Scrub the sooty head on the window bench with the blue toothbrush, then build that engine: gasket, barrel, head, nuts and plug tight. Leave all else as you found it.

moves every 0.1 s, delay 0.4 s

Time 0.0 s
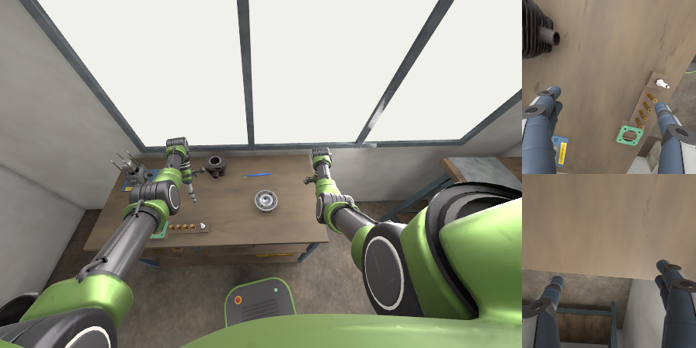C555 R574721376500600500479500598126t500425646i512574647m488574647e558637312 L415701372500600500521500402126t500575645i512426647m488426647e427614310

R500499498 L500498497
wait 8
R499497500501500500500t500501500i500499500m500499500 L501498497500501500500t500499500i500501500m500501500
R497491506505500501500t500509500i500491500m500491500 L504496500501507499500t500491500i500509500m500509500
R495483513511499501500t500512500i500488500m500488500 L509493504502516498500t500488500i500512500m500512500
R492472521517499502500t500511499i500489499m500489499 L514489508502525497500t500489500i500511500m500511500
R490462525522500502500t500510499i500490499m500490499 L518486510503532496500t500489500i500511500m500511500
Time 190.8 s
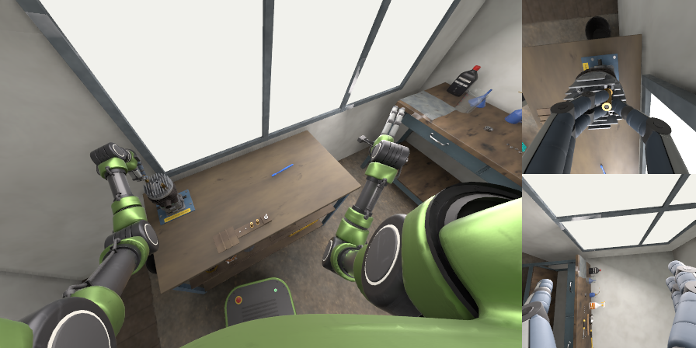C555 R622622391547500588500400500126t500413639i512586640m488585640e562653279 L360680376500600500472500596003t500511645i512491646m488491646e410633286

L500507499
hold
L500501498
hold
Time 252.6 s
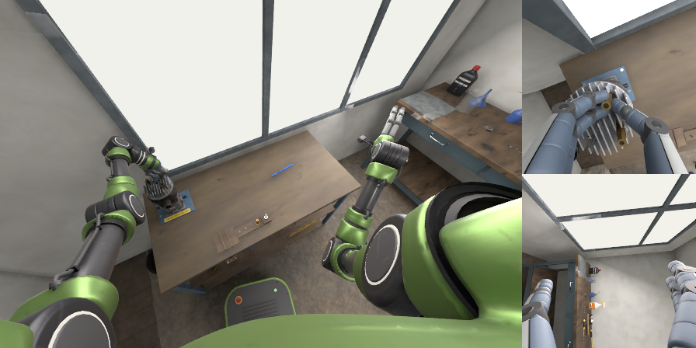C555 R622622391547500588500400500126t500413639i512586640m488585640e562653279 L374688383490598519595515473000t500509645i512491647m488494646e404614302

L498497500494565517500
L498497500492565516500
L499497501490565514500
L499496502488566513500
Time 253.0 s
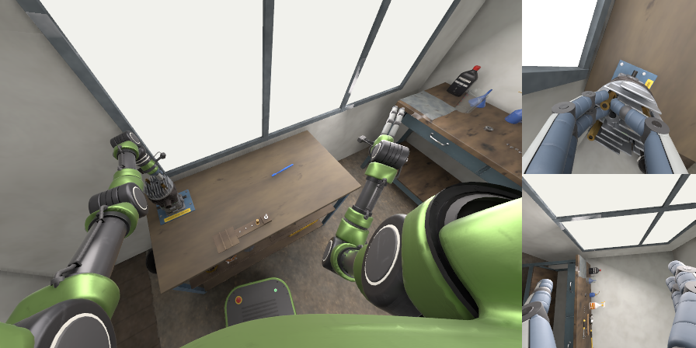C555 R622622391547500588500400500126t500413639i512586640m488585640e562653279 L374688382490596525553527419000t500509645i512491647m488494646e408611306

L499496502487566511500
L500496502487567509500
L500496502487567507500
L500496502489567506500
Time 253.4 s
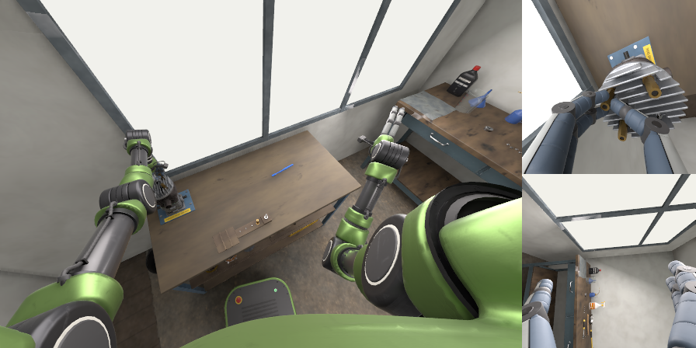C555 R622622391547500588500400500126t500413639i512586640m488585640e563653279 L374688382494598520466517407000t500509645i512492646m488494646e413612308

L501496502490567505500
L501496502492568503500
L501496501494568502500
L501496501495568501500
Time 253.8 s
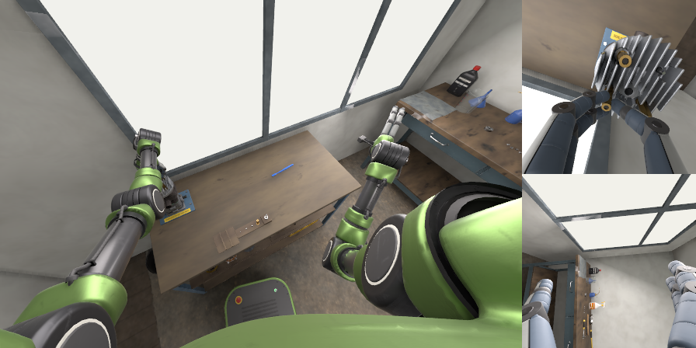C555 R622622391547500588500400500126t500413639i512586640m488585640e563653278 L373687382499600509413503450000t500510645i512492646m488494646e418618304

L501496500497568499500
L501496500498564499500
L501496500499545499500
hold
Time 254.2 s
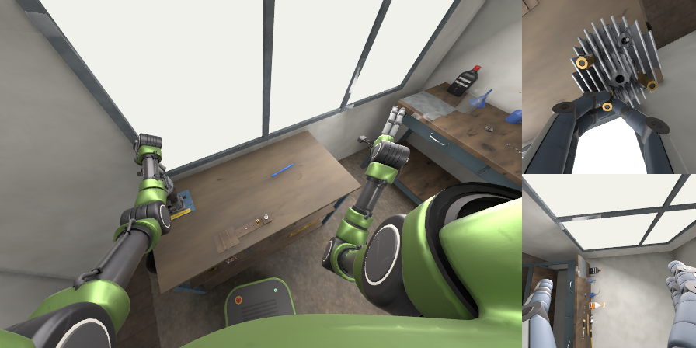C555 R622622391547500588500400500126t500413639i512586640m488585640e563653278 L374687383501600499404502529000t500511646i512493646m488495646e420628296

hold
Lt500485493i500509496m500505497
hold
Lt500489495i500507497m500504498
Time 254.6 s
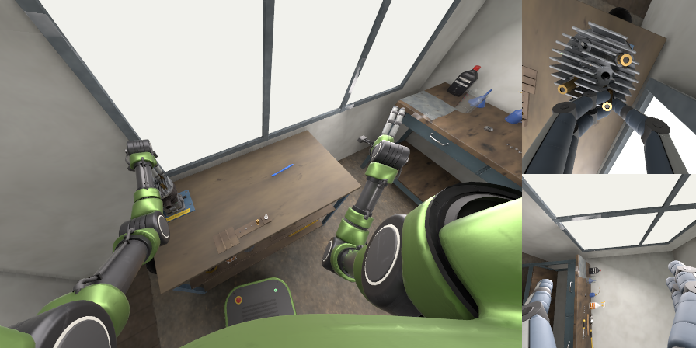C555 R622622391547500588500400500126t500413639i512586640m488585640e563653278 L374687383502600495437505577000t500511646i512493646m488495646e418631292

L500496499501496501500t500496498i500502499m500502499
L500496498502489501500t500501500i500499500m500499500
L500495498503474502500t500502500i500498500m500498500
L500496498503459503500t500503500i500497500m500497500
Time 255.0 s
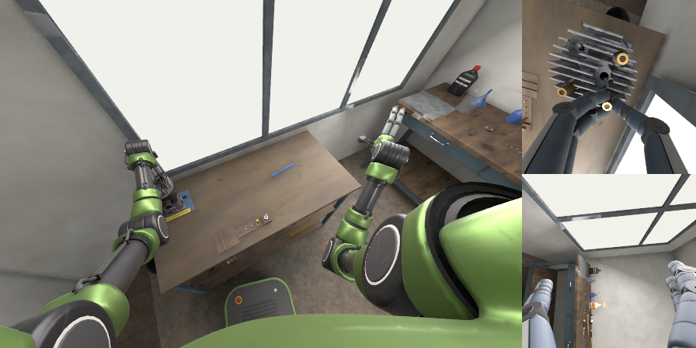C555 R622622391547500588500400500126t500413639i512586640m488585640e563653278 L374687383502600495438505578000t500511646i512493646m488495645e418631291

L500497498504446503500t500503500i500496500m500496500
L500498498505438503500t500507499i500491500m500490500
L500499498507435502500m500490500
L500498498508434501500t500503499m500493500
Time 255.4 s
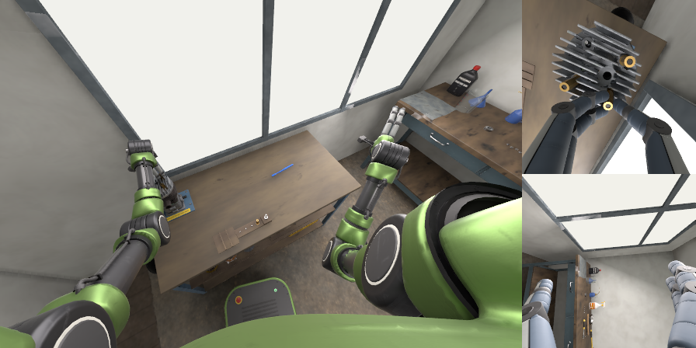C555 R622622391547500588500400500126t500413639i512586640m488585640e562653279 L373687383501600498415502553007t500515646i512490646m488491646e419631293

L500498497509433499500m500497501
L499497497510433498500t500499500
L500497496512433497500
L500497496513434495500
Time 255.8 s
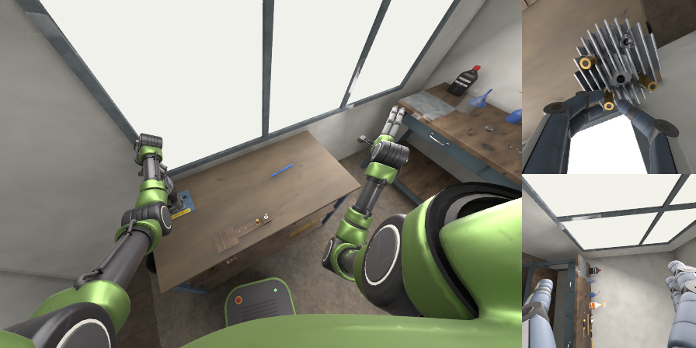C555 R622622391547500588500400500126t500413639i512586640m488585640e562653278 L374687383498600506403500477021t500520645i512482646m488482646e419624300

L501497495513434493500
L501496496513435491500
L501497496512435489500
L500498497511436487500
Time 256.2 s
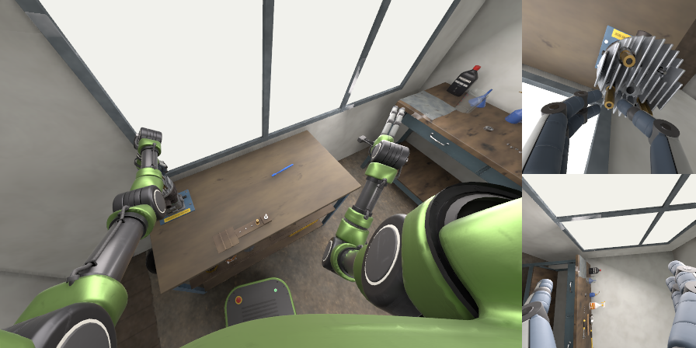C555 R622622391547500588500400500126t500413639i512586640m488585640e562653278 L374686382494598517441510420021t500520645i512482646m488481647e416615306

L500498498509436485500
L501499498507436484500
L501499499504435483500
L501500499502435483500
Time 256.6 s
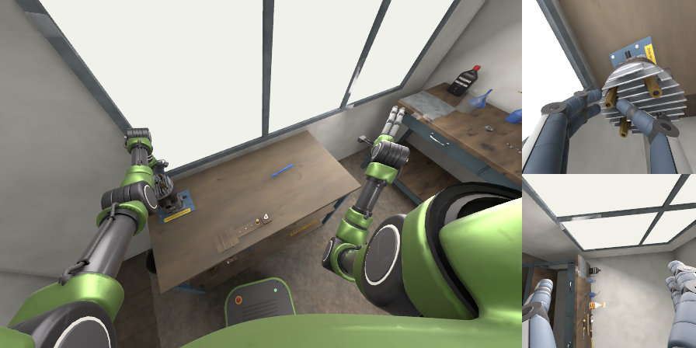C555 R622622391547500588500400500126t500413639i512586640m488585640e562653278 L374686382489596525527528408021t500520645i512482646m488481647e411612306

L500499500499435483500
L500500500498435483500
L500500500497434485500
L500501500496434487500
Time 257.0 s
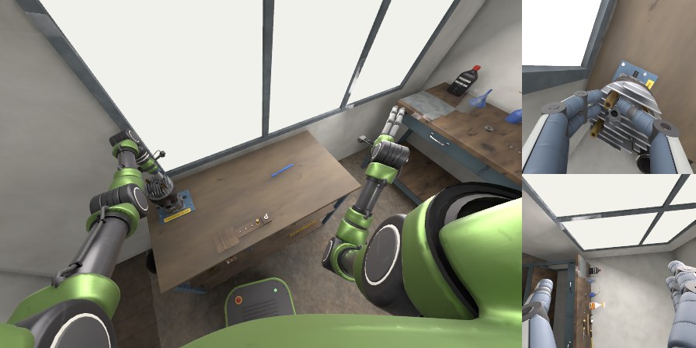C555 R622622391547500588500400500126t500413639i512586640m488585640e562653278 L374686383489597521588519457021t500520645i512482646m488481647e406612304

L501501499496434489500
L501501500497434490500
L501501499497433492500
L500500500498433494500
